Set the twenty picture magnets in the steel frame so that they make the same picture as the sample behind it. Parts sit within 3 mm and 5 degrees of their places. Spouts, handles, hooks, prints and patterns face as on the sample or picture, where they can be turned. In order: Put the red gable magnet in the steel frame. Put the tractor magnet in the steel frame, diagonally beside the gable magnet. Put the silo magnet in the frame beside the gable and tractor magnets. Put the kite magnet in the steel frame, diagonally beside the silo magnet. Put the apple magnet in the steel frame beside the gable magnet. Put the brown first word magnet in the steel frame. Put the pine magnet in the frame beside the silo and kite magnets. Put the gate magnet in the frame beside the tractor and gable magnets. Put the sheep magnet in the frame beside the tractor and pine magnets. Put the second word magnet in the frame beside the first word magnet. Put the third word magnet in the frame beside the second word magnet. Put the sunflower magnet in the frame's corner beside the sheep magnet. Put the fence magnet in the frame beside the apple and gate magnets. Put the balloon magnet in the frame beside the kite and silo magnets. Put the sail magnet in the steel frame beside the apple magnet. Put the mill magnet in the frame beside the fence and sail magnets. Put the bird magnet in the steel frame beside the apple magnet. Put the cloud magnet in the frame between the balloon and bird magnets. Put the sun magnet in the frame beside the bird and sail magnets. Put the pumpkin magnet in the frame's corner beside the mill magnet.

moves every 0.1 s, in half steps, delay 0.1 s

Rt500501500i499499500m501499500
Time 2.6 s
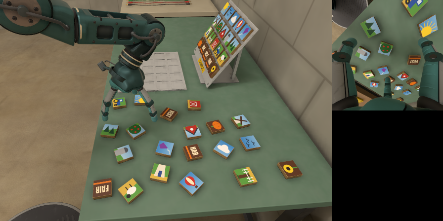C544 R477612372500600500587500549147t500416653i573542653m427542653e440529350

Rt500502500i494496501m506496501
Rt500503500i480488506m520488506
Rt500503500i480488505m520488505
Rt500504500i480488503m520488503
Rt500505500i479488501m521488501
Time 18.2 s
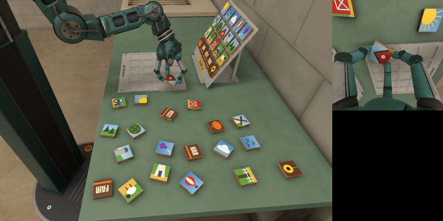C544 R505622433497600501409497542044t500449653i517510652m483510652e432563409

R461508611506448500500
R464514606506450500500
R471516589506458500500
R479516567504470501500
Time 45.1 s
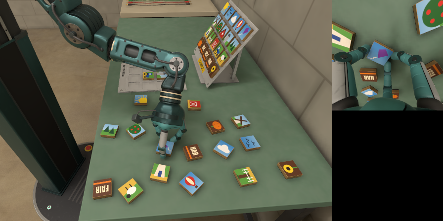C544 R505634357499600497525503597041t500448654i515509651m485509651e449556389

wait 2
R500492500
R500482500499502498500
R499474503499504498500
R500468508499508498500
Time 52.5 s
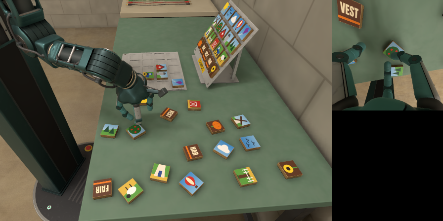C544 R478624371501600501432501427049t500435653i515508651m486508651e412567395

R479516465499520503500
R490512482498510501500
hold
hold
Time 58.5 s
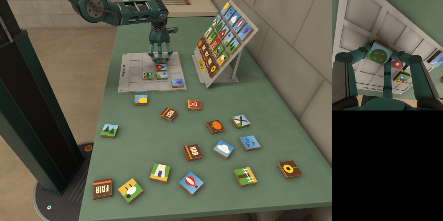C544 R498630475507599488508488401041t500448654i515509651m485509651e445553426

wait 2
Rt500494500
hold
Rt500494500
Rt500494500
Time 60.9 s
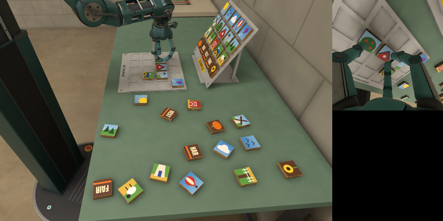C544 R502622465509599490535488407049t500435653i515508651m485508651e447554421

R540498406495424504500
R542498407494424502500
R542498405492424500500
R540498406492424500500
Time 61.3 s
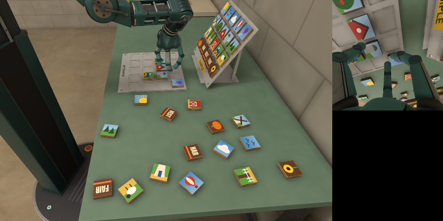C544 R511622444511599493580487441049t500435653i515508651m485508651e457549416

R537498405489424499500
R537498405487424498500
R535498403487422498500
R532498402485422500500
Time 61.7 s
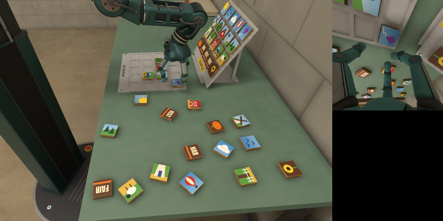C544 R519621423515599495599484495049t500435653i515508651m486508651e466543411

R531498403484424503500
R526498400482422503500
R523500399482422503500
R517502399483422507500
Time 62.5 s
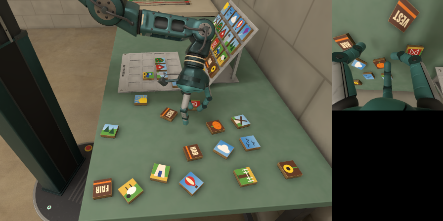C544 R527621379512599494542500591049t500435653i515508651m486508651e465545398

R489516405495424512500
R486520423497438509500
R488520441498452507500
R493518464500470506500
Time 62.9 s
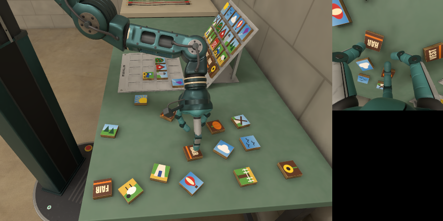C544 R524625357503600496485504599049t500435653i515508651m486508651e457551388

R497512484501486504500
R501506496500494500500
hold
hold
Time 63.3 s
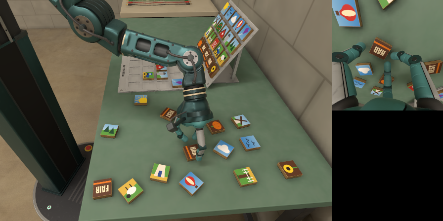C544 R524627354501600497474503597049t500435653i515508651m486508651e457550387

R500500500500500500500
R500500500
R500502500
R500514500
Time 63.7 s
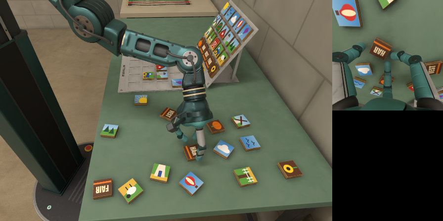C544 R524627354501600497474504597049t500435653i515508651m486508651e457550387

R498528501
R500528500500498500500
R500522500
R500512500
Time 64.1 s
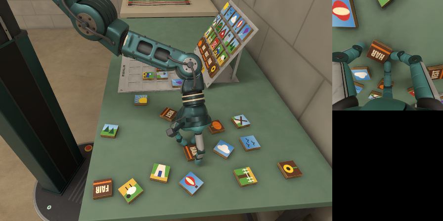C544 R523633354501600497473503596049t500435653i515508651m486508651e459549386

hold
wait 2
Rt500507501
hold
Rt500507501
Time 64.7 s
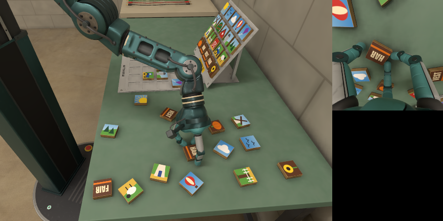C544 R523634354501600497473503596048t500436653i515508651m486508651e460548386

Rt500507500
Rt500507500
Rt500507500
Rt500507500
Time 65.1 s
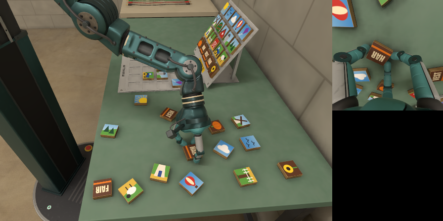C544 R523634354501600497473503596042t500446654i515508651m485508651e460548386

Rt500507500
hold
hold
R500490500
R501476502
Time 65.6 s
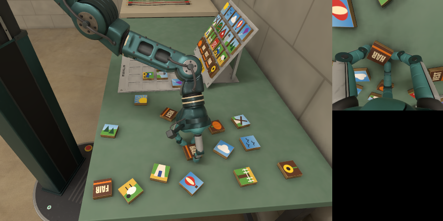C544 R523633354501600497473503596041t500448654i515509651m485509651e460548386

R499464504500502500500
R495456512
R485460532500504500500
R475468556501508497500
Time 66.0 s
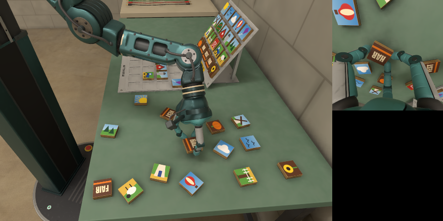C544 R522624357501600496475504597041t500448654i515509651m485509651e454553389

R464482580501512497500
R456494600501512497500
R450500610503512497500
R450500614503510497500
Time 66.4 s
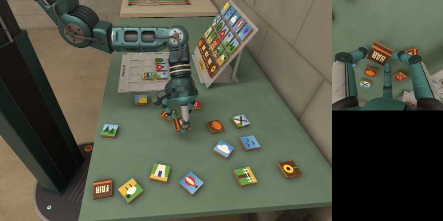C544 R514622375503600497483503598041t500448654i515509651m485509651e445558396

R450500616503508497500
R450500614505506496500
R450500614507504496500
R450500614506504494500
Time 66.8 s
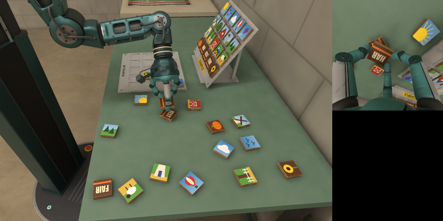C544 R503622400507600499488502599041t500448654i515509651m485509651e434563403

R450498616506502494500
R450498616508498491500
R450498614510498491500
R450498614512498492500
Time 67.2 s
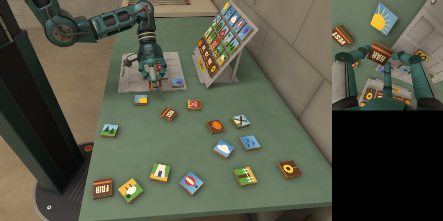C544 R490621428514599504489497599041t500448654i515509651m485509651e424565408

R450498616515498493500
R450498616515498493500
R450498616517498493500
R450500616519498494500
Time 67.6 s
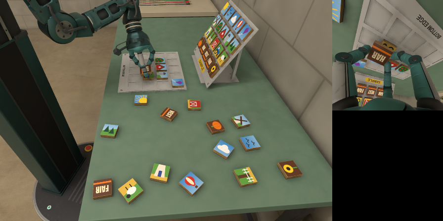C544 R480620450519597513487489599041t500448654i515509651m485509651e422565412

R451508613516500499500
R456516608512502505500
R464522593503502510500
R473526573492502515500
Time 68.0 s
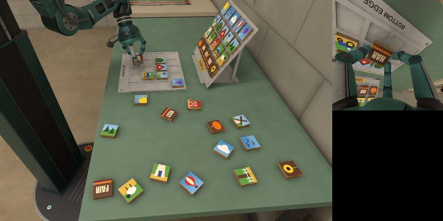C544 R470623474519596522488480597041t500448654i515509651m485509651e422563421

R485524546483502518500
R494520523475502520500
R499512509478500517500
R501504502
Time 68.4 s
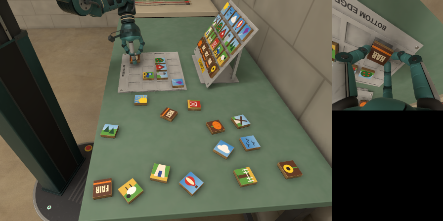C544 R467628483507600507491494599041t500448654i515509651m485509651e430554438

hold
hold
hold
R500506500
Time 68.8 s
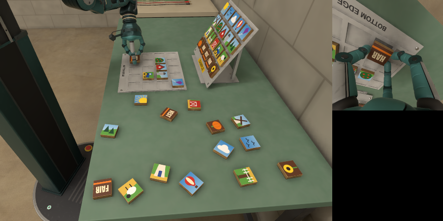C544 R466628483505600505491496600041t500448654i515509651m485509651e432551442

R502514499
R501512502
R500508500
R498506501
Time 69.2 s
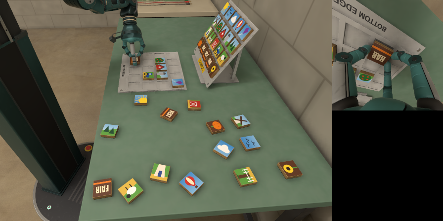C544 R467631483505600505491495600041t500448654i515509651m485509651e432550443

R497504499
hold
hold
Rt500494500
hold
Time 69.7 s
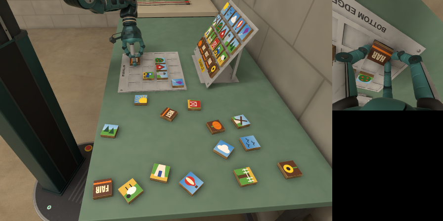C544 R466631483505600505491495600041t500448654i515509651m485509651e432550443

Rt500494500
Rt500494500
Rt500494500
Rt500494499
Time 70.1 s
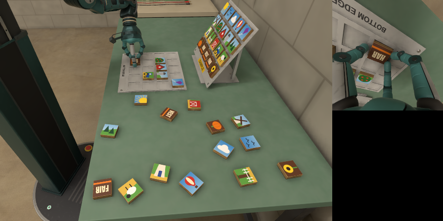C544 R466631483505600505491495600046t500440654i515509651m485508651e432550443

Rt500494499
Rt500495499
hold
Rt500498500
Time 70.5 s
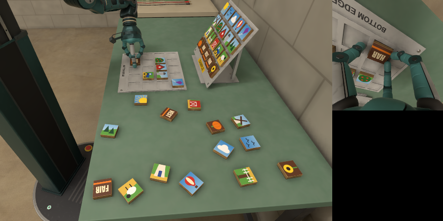C544 R466631483505600505491495600051t500432653i515509651m485508651e432550443

hold
hold
R499488503506500494500
R499476503517500488500
R497464497526500482500t500502500
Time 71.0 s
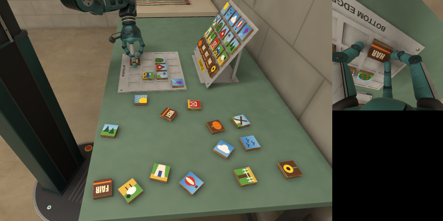C544 R466629483509599511491490599052t500431653i515509651m485508651e429554438

R495456485529500478500t500503500
R494458462527498479500
R494466439520498483500t500502500
R491480417509498487500
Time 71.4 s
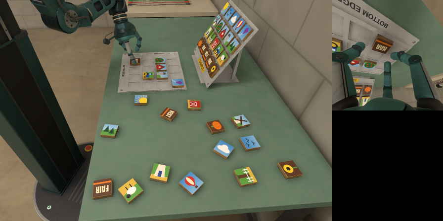C544 R466621478522593528488474596050t500434653i515508651m485508651e421562423

R490494400500498492500
R490500392494500495500
R489502390492502496500
R490502388491506497500
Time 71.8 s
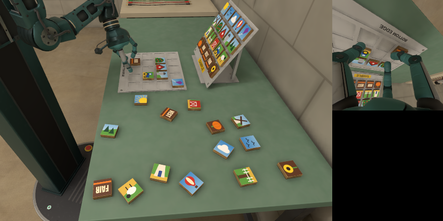C544 R464619456527592528485475596049t500434653i515508651m485508651e411567403

R490502388489510499500
R491502390488514502500
R492502392489518504500
R491504390487522506500
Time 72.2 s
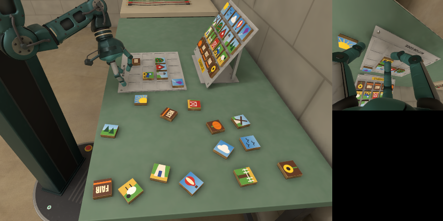C544 R461619431528594519494483598049t500434653i515508651m485508651e401566390

R489504390488528510500
R487504389489532512500
R487504389491536511500
R485504392491540513500
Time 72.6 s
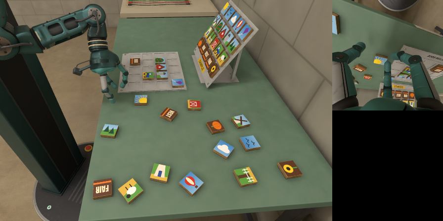C544 R458620406523597506516490598049t500434653i515508651m485508651e391565388

R483508392493542517500
R481514393497542518500
R481518397499540517500
R483520413501534516500
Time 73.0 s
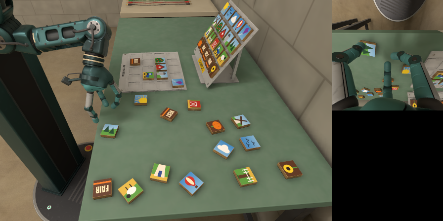C544 R453623379510599498549497587049t500434653i515508651m485508651e390565399

R486520435503524516500
R491518459504514511500
R498512480502508508500
R500506494
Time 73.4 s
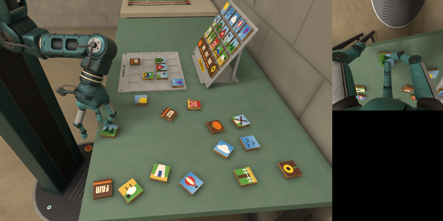C544 R451626370501600500560499580049t500434653i515508651m485508651e396566401

R501502497499500503500
R500500500
hold
Rt500507500i502501501m498501500
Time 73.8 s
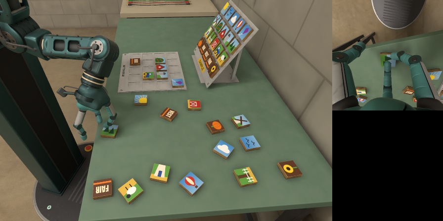C544 R451627369500600500560500580049t500434653i515508651m485508651e398566401

hold
Rt500507500m496502501
Rt500506501m496502502
Rt500506501m496502502
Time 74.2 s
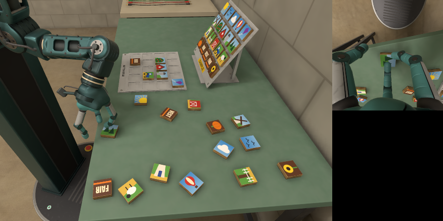C544 R451627369500600500560500580047t500443653i516509652m482510652e398566401

Rt500505501m496502502
Rt500506500m496502501
Rt500506500m496502501
Rt500505500m496502501
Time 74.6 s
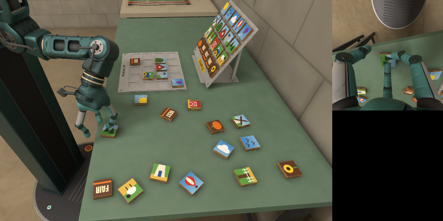C544 R451627369500600500560500580046t500449654i516509652m479512653e398566401

Rt500504500m496502501
Rt500504500m496502501
Rt500504501m496502501
Rt500504501m496502501
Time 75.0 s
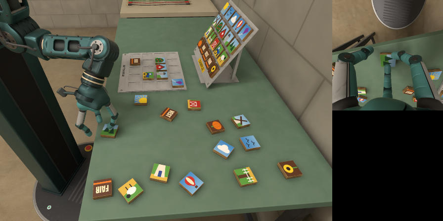C544 R451627369500600500560500580046t500455654i516509652m474515655e398566401

Rt500507499m498501499
Rt500505499m497502500
Rt500505500m497502501
Rm496502501
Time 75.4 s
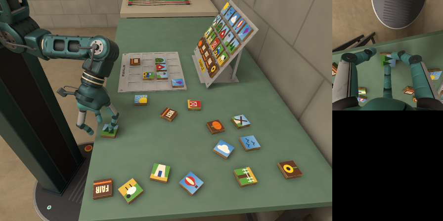C544 R451627369500600500560500580044t500461654i516509652m471517655e398566401

Rt500503500m496502500
Rt500504500
Rt500504500m497502500
Rt500504500m497502500
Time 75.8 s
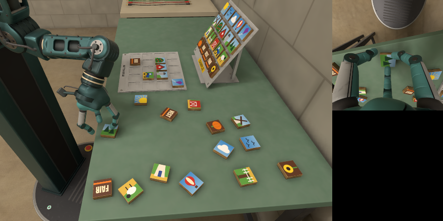C544 R451627369500600500560500580044t500465654i516509652m467519655e398566401

Rt500504499m497502500
Rt500505499m497502500
Rm497502500
Rt500503500m497502500
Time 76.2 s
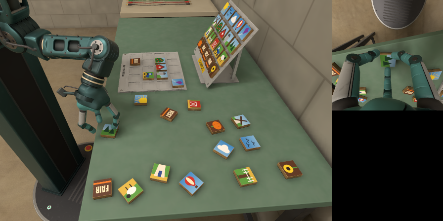C544 R451627369500600500560500580043t500470654i516509652m464521655e398566401

Rt500503500m497502500
Rt500508499m494503499
R500502500m494503500
R501504502m494503499
R501508502t500502500m494503500
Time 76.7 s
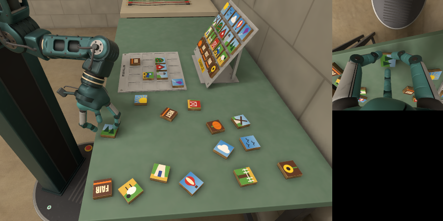C544 R451627369500600500560500580043t500478653i516509652m458524655e398566401

R501512502m494503499
R500516500m494503499
R502520499m495503499
R500520500m495503499
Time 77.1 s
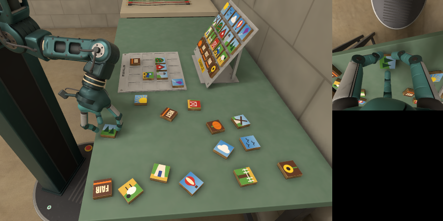C544 R451630369500600500560500580046t500480653i516509652m452528654e398566401

R500516500m495503499
R500510500
hold
hold
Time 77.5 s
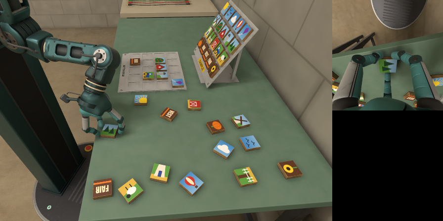C544 R451633369500600500560500580050t500480653i516509652m446531653e399566401

hold
Rm508495501
hold
Rm508495501
Rm508495500
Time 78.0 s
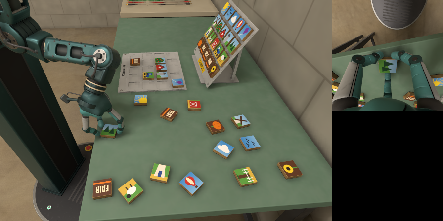C544 R451633369500600500560500580046t500480653i516509652m452528654e399566401

Rm508495500
Ri501500501m508495500
Rm508495500
Rt500501499i501501501
hold
Rt500502498i499500499m507496499
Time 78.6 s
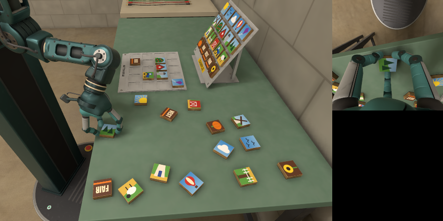C544 R451633369500600500560500580044t500480653i518510653m456525654e399566401

Rt500503499
Ri498499498
R500498500499502498500
R500490500496502495500
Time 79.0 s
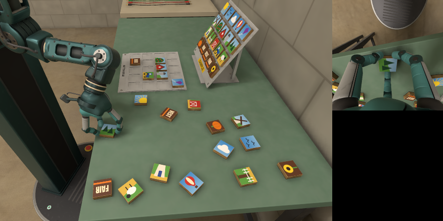C544 R451633369500600500560500580044t500480652i518510652m456525654e399566401

R499480503493500490500
R500470506491500484500
R505462511490502480500
R517464528493508477500
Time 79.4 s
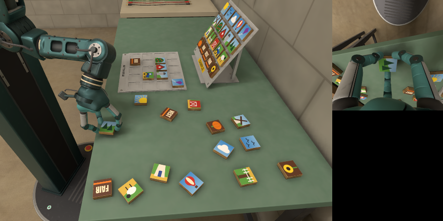C544 R451629370508600495561499579044t500480652i518510652m456525654e393566401

R532472549500514473500
R549482569511520469500
R562490585522526468500
R569492596532532469500
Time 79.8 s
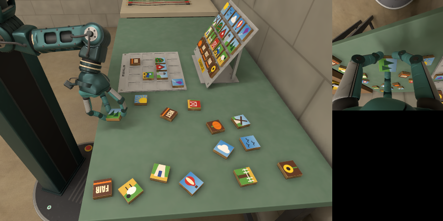C544 R460622382530595494569483571044t500480652i518510652m456525654e390565398

R571494600542536472500
R573496599550540480500
R573496599554544492500
R577498600556548504500
